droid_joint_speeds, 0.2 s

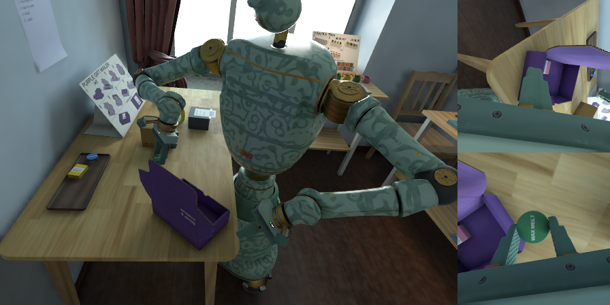R joints 52 55 -63 137 92 -124 135, 372 -233 902, 25 -9 -97, -34 -94 0, 42. L joints 81 67 -109 124 57 -24 87, 428 173 886, 40 -61 -69, -3 -76 65, 0. Torso joints 325. Base. Camera 842 350 1516, -67 -42 -61, -59 80 11

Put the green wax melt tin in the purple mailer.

[0.23, -0.69, -0.45, -0.03, 0.09, -0.46, 0.58, 0.71, 0.00, 0.00, 0.00, 0.00, 0.00, 0.00, 0.00, 1.00, 0.000, 0.000, 0.000, 0.00]
